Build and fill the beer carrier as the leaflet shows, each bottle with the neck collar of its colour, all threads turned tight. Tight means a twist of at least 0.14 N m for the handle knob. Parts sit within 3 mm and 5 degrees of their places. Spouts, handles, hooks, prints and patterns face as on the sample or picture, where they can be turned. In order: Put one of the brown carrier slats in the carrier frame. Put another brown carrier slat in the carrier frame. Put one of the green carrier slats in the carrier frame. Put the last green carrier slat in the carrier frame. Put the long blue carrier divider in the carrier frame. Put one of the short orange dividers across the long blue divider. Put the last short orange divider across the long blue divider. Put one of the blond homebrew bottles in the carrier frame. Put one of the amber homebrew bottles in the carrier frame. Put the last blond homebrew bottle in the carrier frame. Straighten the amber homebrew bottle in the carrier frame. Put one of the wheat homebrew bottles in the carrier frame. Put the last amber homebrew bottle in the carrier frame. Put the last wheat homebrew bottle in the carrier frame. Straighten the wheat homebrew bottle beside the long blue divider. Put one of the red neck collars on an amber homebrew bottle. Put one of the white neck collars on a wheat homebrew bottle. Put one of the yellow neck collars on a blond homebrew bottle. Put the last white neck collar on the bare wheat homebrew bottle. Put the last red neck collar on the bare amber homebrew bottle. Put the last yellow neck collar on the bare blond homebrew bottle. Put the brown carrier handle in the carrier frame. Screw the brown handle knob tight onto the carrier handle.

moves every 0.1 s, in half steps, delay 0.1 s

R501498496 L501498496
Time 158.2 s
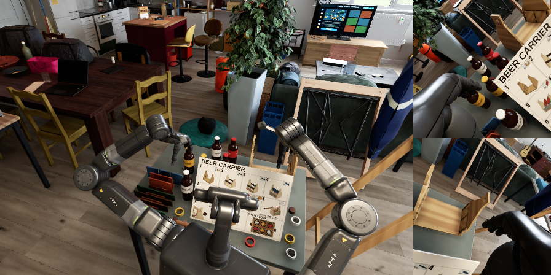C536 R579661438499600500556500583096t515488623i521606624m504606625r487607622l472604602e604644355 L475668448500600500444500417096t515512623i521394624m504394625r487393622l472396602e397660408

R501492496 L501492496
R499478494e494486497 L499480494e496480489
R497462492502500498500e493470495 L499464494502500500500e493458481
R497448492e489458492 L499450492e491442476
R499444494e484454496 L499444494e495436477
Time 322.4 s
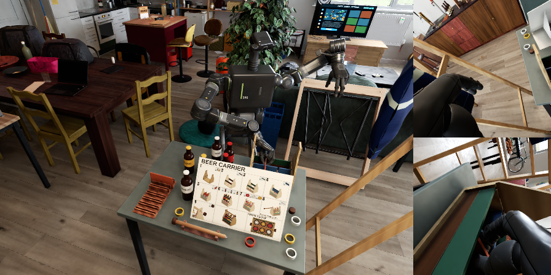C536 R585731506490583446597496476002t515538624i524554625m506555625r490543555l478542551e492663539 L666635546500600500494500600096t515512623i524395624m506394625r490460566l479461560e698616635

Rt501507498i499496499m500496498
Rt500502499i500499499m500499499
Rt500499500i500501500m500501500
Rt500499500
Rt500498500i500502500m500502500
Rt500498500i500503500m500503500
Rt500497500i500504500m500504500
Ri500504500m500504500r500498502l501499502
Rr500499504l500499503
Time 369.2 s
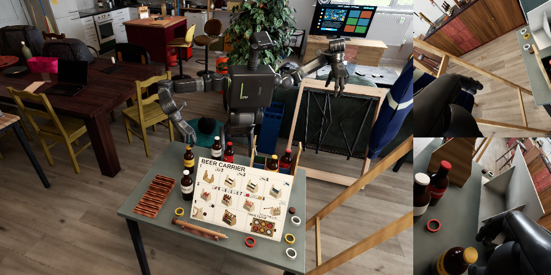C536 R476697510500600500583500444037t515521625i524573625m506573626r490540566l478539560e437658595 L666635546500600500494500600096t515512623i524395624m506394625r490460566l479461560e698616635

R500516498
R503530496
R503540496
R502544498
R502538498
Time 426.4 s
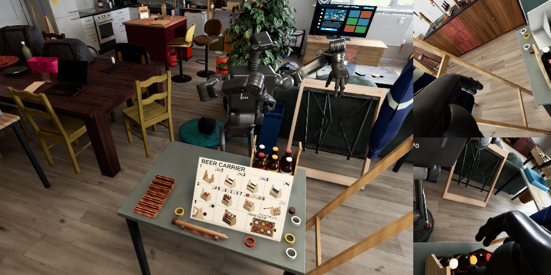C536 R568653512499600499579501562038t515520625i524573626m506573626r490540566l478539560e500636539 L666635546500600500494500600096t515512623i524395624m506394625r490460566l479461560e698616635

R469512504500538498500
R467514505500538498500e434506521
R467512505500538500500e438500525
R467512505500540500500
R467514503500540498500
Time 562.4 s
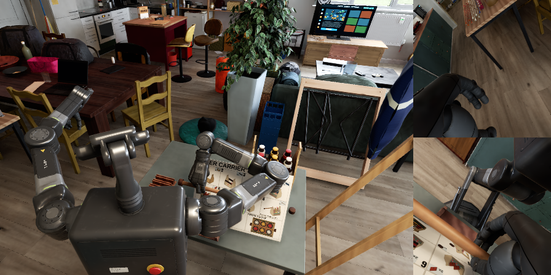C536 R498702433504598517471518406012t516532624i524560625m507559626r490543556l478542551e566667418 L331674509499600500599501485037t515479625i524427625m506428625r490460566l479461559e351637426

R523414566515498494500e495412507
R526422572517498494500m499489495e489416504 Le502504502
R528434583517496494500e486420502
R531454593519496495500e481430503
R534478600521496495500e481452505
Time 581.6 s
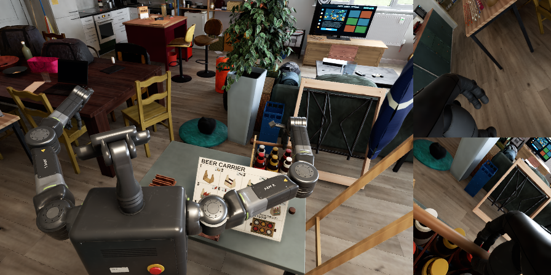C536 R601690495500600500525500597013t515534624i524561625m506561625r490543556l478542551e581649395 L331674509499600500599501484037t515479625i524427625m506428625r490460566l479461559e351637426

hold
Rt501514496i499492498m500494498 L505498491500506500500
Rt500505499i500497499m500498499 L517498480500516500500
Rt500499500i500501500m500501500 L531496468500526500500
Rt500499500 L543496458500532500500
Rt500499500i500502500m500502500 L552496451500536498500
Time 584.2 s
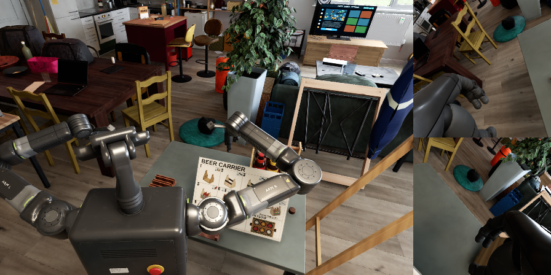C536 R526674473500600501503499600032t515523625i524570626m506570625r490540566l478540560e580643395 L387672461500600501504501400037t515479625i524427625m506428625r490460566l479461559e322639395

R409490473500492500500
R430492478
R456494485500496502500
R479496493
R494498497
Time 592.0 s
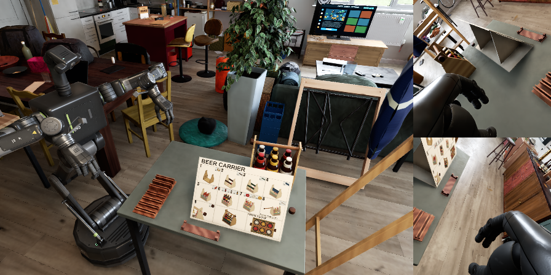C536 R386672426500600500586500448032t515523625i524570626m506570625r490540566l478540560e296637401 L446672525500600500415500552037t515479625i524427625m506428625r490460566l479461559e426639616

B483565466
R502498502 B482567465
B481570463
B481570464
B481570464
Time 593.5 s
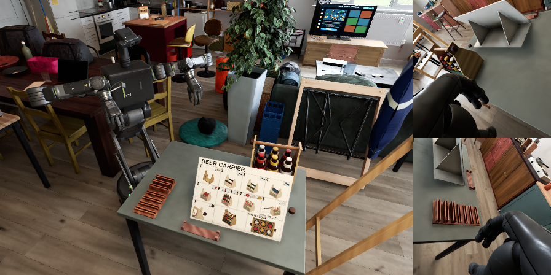C536 R389672512500600500559500419032t515523625i524570626m506570625r490540566l478540560e296637523 L483672580500600500441500581037t515479625i524427625m506428625r490460566l479461559e500639671

B485555471
B486551474
B487548475
B488543477
B489539479
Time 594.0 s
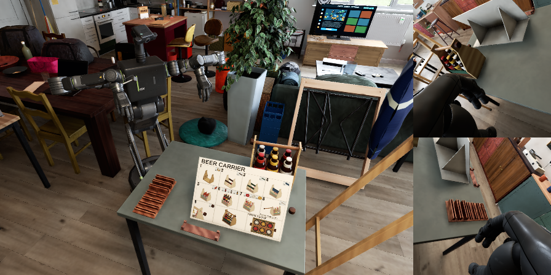C536 R396672534500600500550500414032t515523625i524570626m506570625r490540566l478540560e305637555 L496672592500600500450500587037t515479625i524427625m506428625r490460566l479461559e522639680

B490535482
B491530485
B492526486
B494522488
B495517491
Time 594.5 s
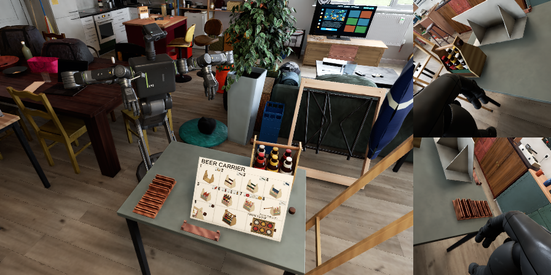C536 R401672547500600500544500410032t515523625i524570626m506570625r490540566l478540560e311637574 L505672598500600500456500590037t515479625i524427625m506428625r490460566l479461559e537639685

B497511494
B498506497
hold
hold
hold
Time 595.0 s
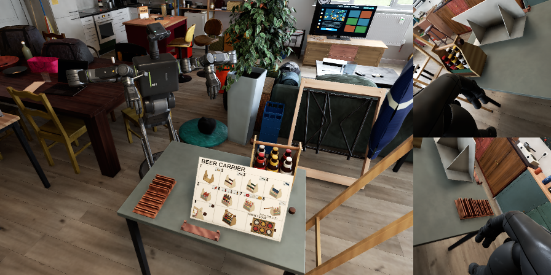C536 R403672551500600500543500410032t515523625i524570626m506570625r490540566l478540560e314637580 L507672600500600500458500591037t515479625i524427625m506428625r490460566l479461559e541639686

hold
hold
hold
B501502499
B504506498
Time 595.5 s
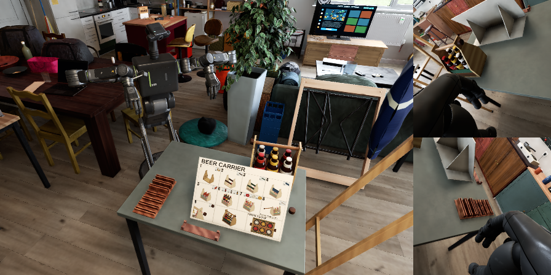C536 R403672551500600500543500410032t515523625i524570626m506570625r490540566l478540560e314637580 L507672600500600500458500591037t515479625i524427625m506428625r490460566l479461559e541639686

B508511496
B513517494
B516522492
B520527490
B522530488
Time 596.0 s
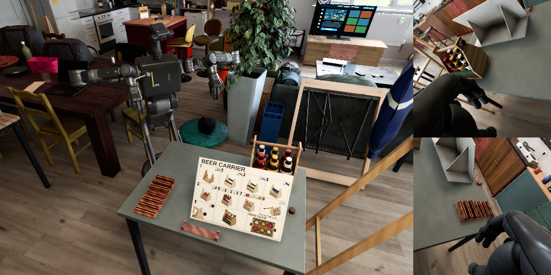C536 R408672549501600500541500409032t515523625i524570626m506570625r490540566l478540560e320637580 L513672597501600500459500591037t515479625i524427625m506428625r490460566l479461559e550639682

B526535486
B529539485
B532543483
B534546482
B537550481
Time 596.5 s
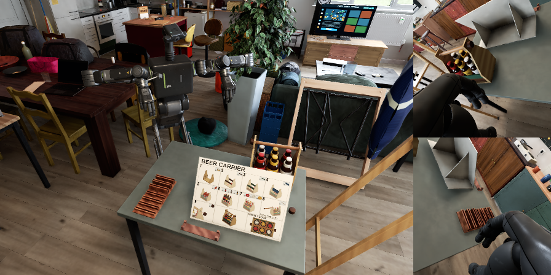C536 R425672545501600500536500407032t515523625i524570626m506570625r490540566l478540560e339637580 L533672586501600500464500593037t515479625i524427625m506428625r490460566l479461559e573639670

B540553480
B541555479
B542557478
B544559477
B545559477
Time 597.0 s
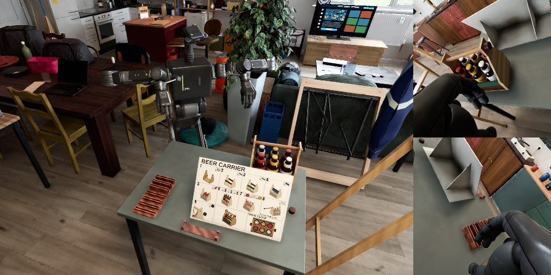C536 R450672536501600500529500404032t515523625i524570626m506570625r490540566l478540560e367637578 L561672569500600500471500596037t515479625i524427625m506428625r490460566l479461559e607639650

B545559477
B545560477
B544559477
B544559478
B544558478
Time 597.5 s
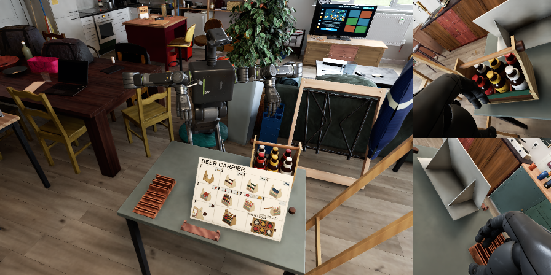C536 R478672524500600500521500402032t515523625i524570626m506570625r490540566l478540560e397637573 L590672548500600500480500598037t515479625i524427625m506428625r490460566l479461559e643639624

B542556478
B541555478
B539552480
B537549482
B534546482
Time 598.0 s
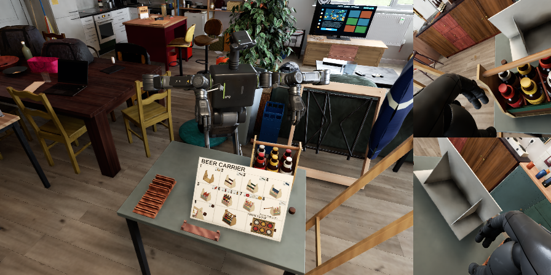C536 R500672512500600500513500401032t515523625i524570626m506570625r490540566l478540560e426637566 L614672527500600500487500599037t515479625i524427625m506428625r490460566l479461559e675639597

B531542483
B529539485
B526535487
B522530489
B519526490
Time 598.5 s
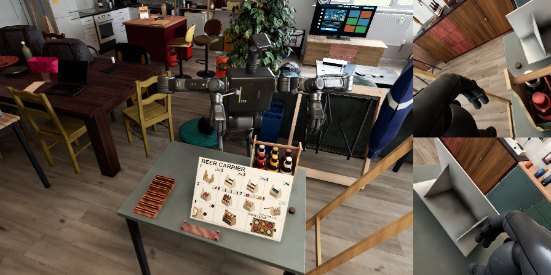C536 R519672500500600500507500400032t515523625i524570626m506570625r490540566l478540560e446637559 L634672507500600500493500600037t515479625i524427625m506428625r490460566l479461559e697639576

B515521492
B512516494
B508511496
B504506497
hold
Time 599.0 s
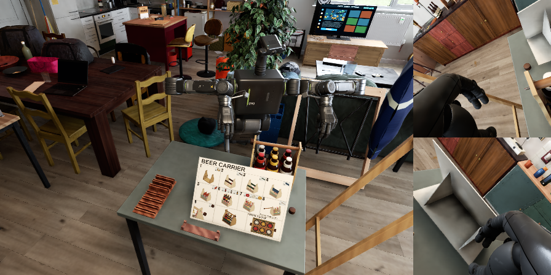C536 R527672494500600500504500400032t515523625i524570626m506570625r490540566l478540560e456637556 L642672499500600500496500600037t515479625i524427625m506428625r490460566l479461559e707639565

hold
hold
hold
hold
hold
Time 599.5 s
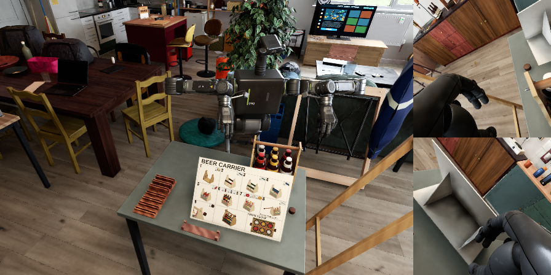C536 R527672494500600500504500400032t515523625i524570626m506570625r490540566l478540560e456637556 L642672499500600500496500600037t515479625i524427625m506428625r490460566l479461559e707639565

hold
hold
hold
L494510489500504500500t500501500i500499500m500498500
L485524476500508500500
L474542458500514500500
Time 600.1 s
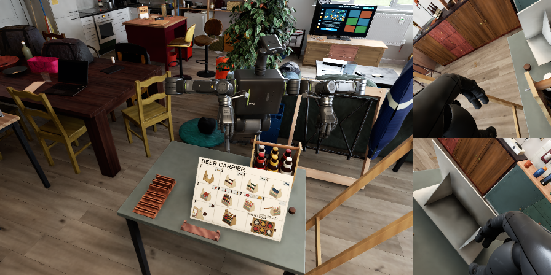C536 R527672494500600500504500400032t515523625i524570626m506570625r490540566l478540560e456637556 L642673498500600500497500600037t515479625i524427625m506427625r490460566l479461559e707639564

L466556444500516500500
L461566436500520500500
L461568434500520500500
L461568432498520500500e469524451
L459568433498520500500e463522448
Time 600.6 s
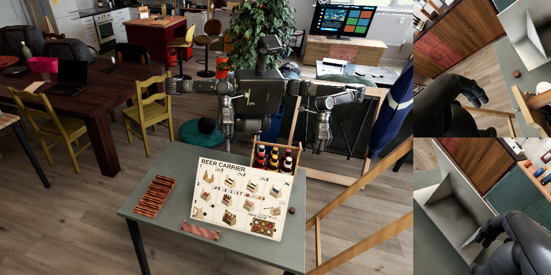C536 R527672494500600500504500400032t515523625i524570626m506570625r490540566l478540560e456637556 L633688483500600501513499599039t515480625i524426625m506426625r490460566l479461559e701644553

L459568433498520502500e459526450
L459566433498520502500
L461568432498522500500
L461568434498520500500
L461568434498520502500
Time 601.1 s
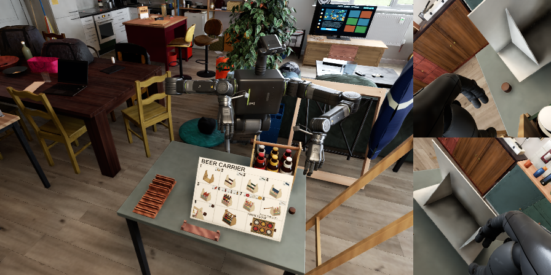C536 R527672494500600500504500400032t515523625i524570626m506570625r490540566l478540560e456637556 L622706465501600501531499595039t515480625i524426625m506426625r490460566l479461559e690651540

L459570433498522502500
L461568434498522500500
L461568434498520500500
L466566440498518502500
L471566449500516502500
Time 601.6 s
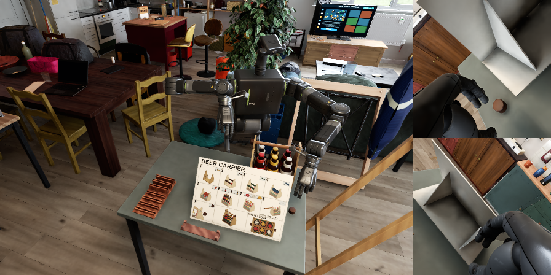C536 R527672494500600500504500400032t515523625i524570626m506570625r490540566l478540560e456637556 L612725448501600501548499588039t515480625i524426625m506426625r490460566l479461559e673663528

L481554467498512500500
L490538482498506500500
L499518494
hold
hold
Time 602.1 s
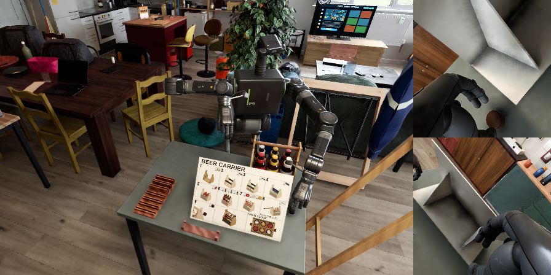C536 R527672494500600500504500400032t515523625i524570626m506570625r490540566l478540560e456637556 L607738439500600501556499583039t515480625i524426625m506426625r490460566l479461559e660673525

hold
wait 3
L502496502
Le500492498
hold
hold
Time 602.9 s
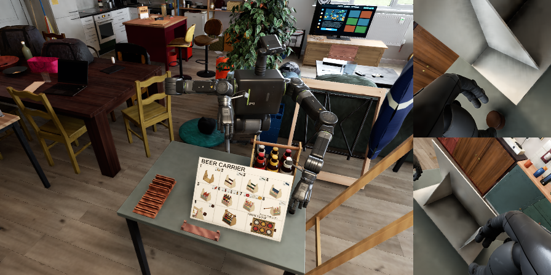C536 R527672494500600500504500400032t515523625i524570626m506570625r490540566l478540560e456637556 L607738439500600500556500583039t515480625i524426625m506426625r490460566l479461559e660672524

hold
L502514502
L504532503
L501538504
L502532502
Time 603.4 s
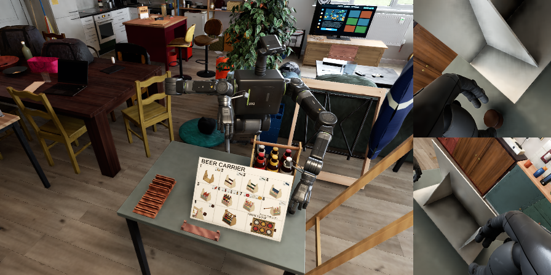C536 R527672494500600500504500400032t515523625i524570626m506570625r490540566l478540560e456637556 L607741439500600500556500583039t515480625i524426625m506426625r490460566l479461559e659674524

L502516502
hold
hold
hold
Lt500496500i500502500m500502500
Lt500494500i500505500m500505500
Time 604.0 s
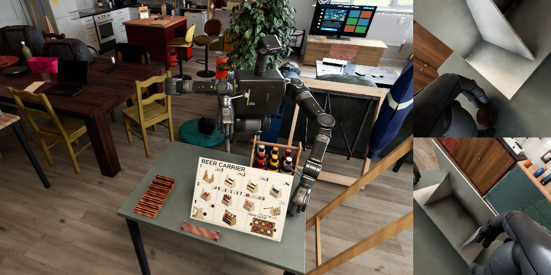C536 R527672494500600500504500400032t515523625i524570626m506570625r490540566l478540560e456637556 L607745440500600500556500583039t515480625i524426625m506426625r490460566l479461559e658676525

hold
Lt500495500i500505500m500504500
L502498502t500495500i500505500m500504500
Lt500498500i500505500m500504500
Li500501500m501500500
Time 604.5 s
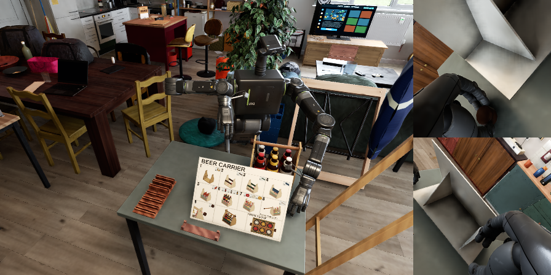C536 R527672494500600500504500400032t515523625i524570626m506570625r490540566l478540560e456637556 L607745439500600500556500583027t515474625i524432626m506431625r490460566l479461559e658676525

Lt500492498i499503499m500502499r500500499
Lt501484496i499505498m500504498r500500497l500500498
Lt502481494i498508497m499508497
Lr500500497l501500497
Li499509498m500508497r500500497
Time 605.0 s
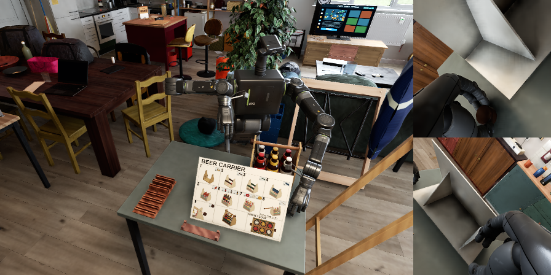C536 R527672494500600500504500400032t515523625i524570626m506570625r490540566l478540560e456637556 L607745439500600500556500583025t515472624i524432625m506432625r490460564l479461558e658676525

L502496502t501484495i499510498l501499498
L502488502r500500497l500500498
L502478500
L502474500r500499497l500500498
L502476502
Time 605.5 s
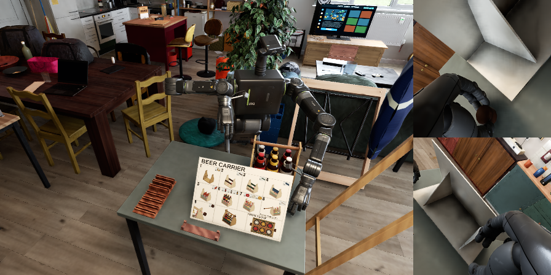C536 R527672494500600500504500400032t515523625i524570626m506570625r490540566l478540560e456637556 L607743439500600500556500583024t515472624i524433625m506432625r490460560l479461554e658675525

L502482502r500499498l500499498
L502490502
hold
Lr500499499l500499499
hold
Rt500496500i499505501m500497498
Rt500486502i497517502m499483487 Lr500499499l500499499
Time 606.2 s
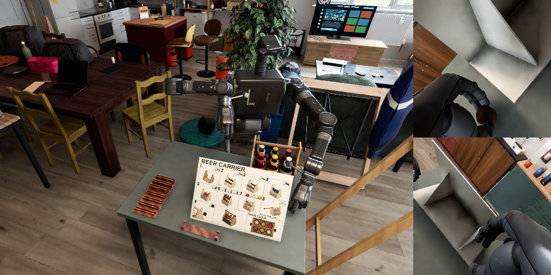C536 R527672494500600500504500400032t515523625i524570626m506570625r490540566l478540560e456637556 L607740439500600500556500583024t515472624i524433625m506432625r490459557l478459552e660674525

Rt500474501i495525501m499477470
Rt501472499i494526498m500478456
Rt500478496i494519496
Rt500488497i496511497
Rm500499494
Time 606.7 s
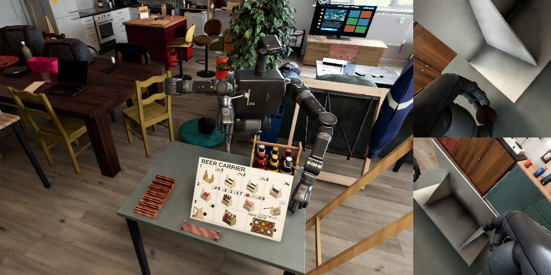C536 R527672494500600500504500400064t515493625i517601625m506543582r490540566l478540560e456637556 L607740439500600500556500583024t515472624i524433625m506432625r490458556l478458551e660674525

Rm500501496
R504498503t500507502i500498501 L502496502500500502500
R513502506504504499500t500512501i500493501 L503492507504496503500
R527508510509508495500t500511501i500488501 L506488511509490505500
R544516515516512490500t500511500i500488501 L512478516519484507500
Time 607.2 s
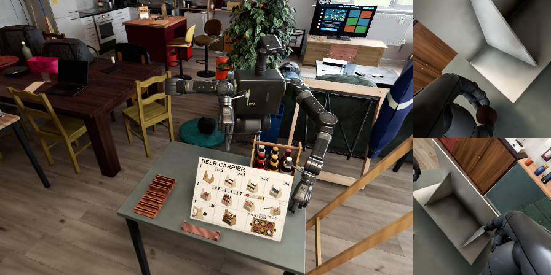C536 R528673495501600502502502400060t515496625i515600625m506544575r490540566l478540560e457637555 L607740440499600502554499584024t515472624i524433625m506432625r490458556l478458551e660674525

R560524519520516487500t500510500i500488500 L517472521525480510500
R570528522524520485500t500512500i500488500 L519470525527476510500
R571530525526520486500t500512500i500489500 L520470527529476510500e512478500
R571532525524520485500t500511500i500489500e543492456 L518468527531474513500e510478499
R567534524524520485500t500501500i500498500 L518468527529474512500
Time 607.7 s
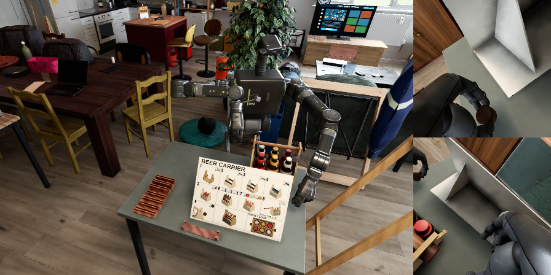C536 R545680500515597520488522403035t515513625i515581626m506544575r490540566l478540560e465635544 L611733446488596524538482591024t515472624i524433625m506432625r490458556l478458551e663670525

R561534523524520485500t500506499i500492499m500500498r500500499l501500499 L518468527529476510500
R554534520522518487500t500501500i500498500m500500499r499500500l501500500 L518470529531476511500
R538532514516512490500t500503500 L516470529531474511500
R525530510509506493500t500504500i500495500 L518470529529474510500
R511516506t501511498i501488498m500500498r500501498l500500498 L518470529529476512500
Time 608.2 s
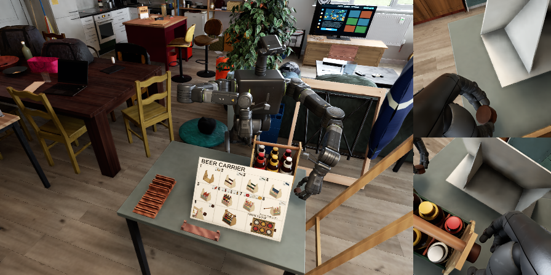C536 R558688505529590534478541411027t515517624i516575626m506544573r490540566l479540559e474637535 L615726453472586542520463590024t515472624i524433625m506432625r490458556l478458551e667666526

Rt500501500i499500500m500500501r501500500l500499500 L518470529529476512500
L518470529529476510500
R500498502t499495501i499507501r500500501 L518470531529476510500
L518472529531474511500
Rt500499500i500501500 L518472529531474511500e519490511
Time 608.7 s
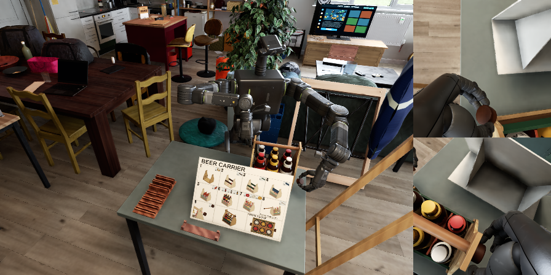C536 R560691505531589535478542412025t515519624i515574626m506544574r490540566l479539559e475638534 L619717462451568555504439579024t515472624i524433625m506432625r490458556l478458551e672664528

L518472529529476512500
L518470531529476512500
L517472533529476510500
L518472531529476510500
L516472531529476512500
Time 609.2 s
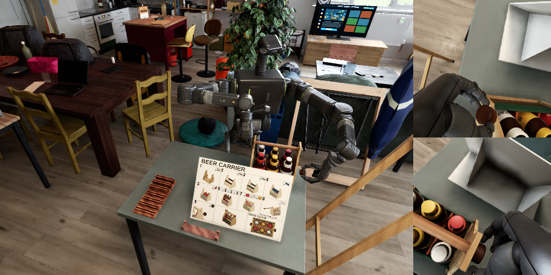C536 R560691505530589535478542412025t515519624i515575626m506544574r490540566l479539559e475638534 L623709469432547557495420560024t515472624i524433625m506432625r490458556l478458551e679663532

L517472533531474513500
L517472533529474510500
L517472533529476510500
L515470533529476512500
L515470535531476513500e534496531
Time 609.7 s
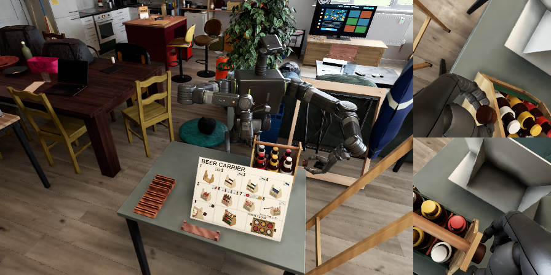C536 R560691505530589535478542412025t515519624i515575626m506544574r490540566l479539559e475638534 L627702477416525548492407536024t515472624i524433625m506432625r490458556l478458551e688663538

L515472535531476511500e532492529
L513472532529476510500
L511472532527476510500
L510474532525478510500
L506478527521484509500
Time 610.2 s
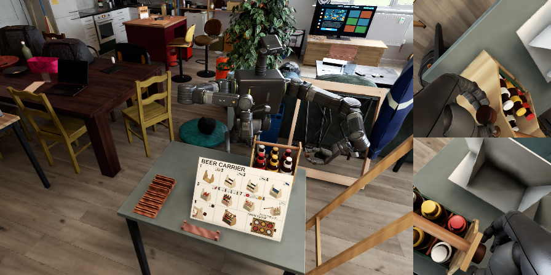C536 R560691505530589535478542412025t515519624i515575626m506544574r490540566l479539559e475638534 L630694484405506532497400509024t515472624i524433625m506432625r490458556l478458551e697662547

L501484518513490506500
L499490510506494503500
hold
L500498502
hold
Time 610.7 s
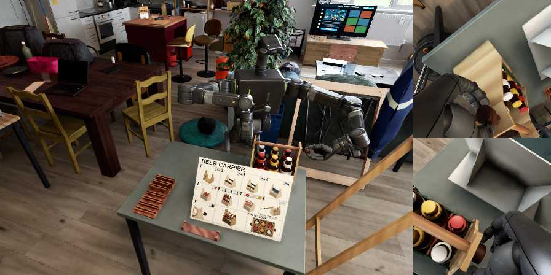C536 R560691505530589535477542412025t515519624i515575626m506544574r490540566l479539559e475638534 L631691487403500525500400500024t515472624i524433625m506432625r490458556l478458551e701662552

hold
hold
R497498504 L497498504
L495498503
R497498504
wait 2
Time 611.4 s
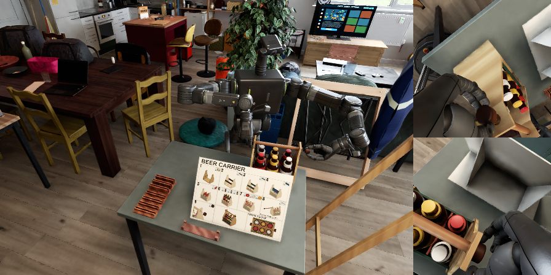C536 R560691505530589535477542412025t515519624i515575626m506544574r490540566l479539559e475638534 L631691487403500525500400500024t515472624i524433625m506432625r490458556l478458551e701662551

R500498500t500503500i500496500 L495498503500498500500t502483495i498511497m499509497r499499500
R502498498t500505500i500494500 L491498505t502482495
Rt500505500i500494500 L491498505500496498500
Rt500505500i500494500 L491496505500496498500t502481495
R500498502t500504500i500494500
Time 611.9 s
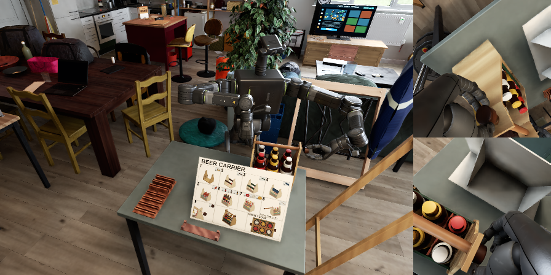C536 R560691505530589535478542412018t515523624i515569626m506544574r490540566l479539559e475638534 L629691488403500523499400500024t516472624i524433625m505433625r490457556l478458551e702662552

Rt500501500i500496500
Rt501507499i501492498m500500499
Rt501514496i502485495m500500497r500500497l501501498
Rt502521494i503480493
Rm500500497r500500497l501500497 L497498504
